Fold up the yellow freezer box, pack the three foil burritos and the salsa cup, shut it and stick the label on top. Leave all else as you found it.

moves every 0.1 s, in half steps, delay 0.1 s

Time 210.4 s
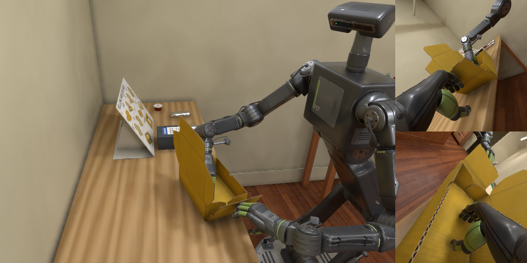C528 R509687484480598492527498404058t515510624i521582625m504583625r487584622l473585609e564642559 L540673426453578543545562436047t515484624i521423625m504423625r488422621l472419609e644656402

R501516502 L463468552508504522500m499499500
L460470558500498521500
Rt500501501 L471478546496496517500
L487490522
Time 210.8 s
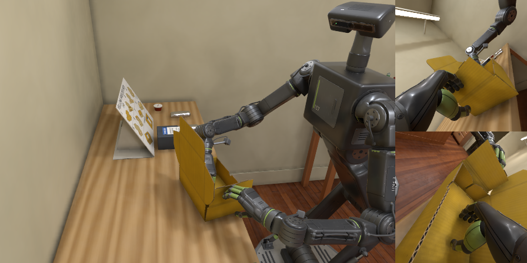C528 R509687484480598492527498404058t515510624i521583625m504583625r487584622l473585609e564642560 L531664439441565548530573439046t515484624i521424625m503422625r488422621l472419609e636661411

Lm501500500
Li501498500
hold
Rt500503500i500501500m500499500
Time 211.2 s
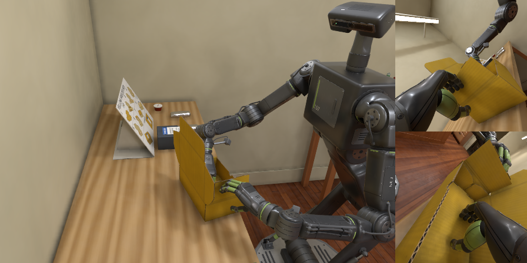C528 R509687484480598493527499404058t515511625i521585625m504583625r487584622l473585609e564642559 L530664440439564547529573439047t515484624i521423625m504422625r488422621l472419609e636661412

Rt500508499i500497500m500497500 Li500498500
Rt501514498i500493499m500496499 L500502500i500498500
Ri500493500
Rt501506500i500495500m500500499
Rt500498501i500497501m500502501
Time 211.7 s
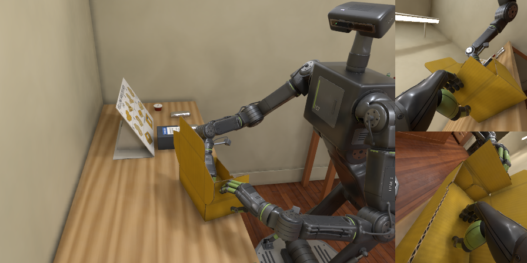C528 R509688483480598493527499404044t515522623i520581625m504579625r487584622l473585609e564643559 L530664440439564548529573439047t515484624i521422625m504422625r488422621l472419609e636662412

Rt500494501i500499501m500502501
Rt500493501i500500501 L498500504498498501500
Rt500492501m500501500 L491498521491490505500
Ri501501500 L487498537482484510500
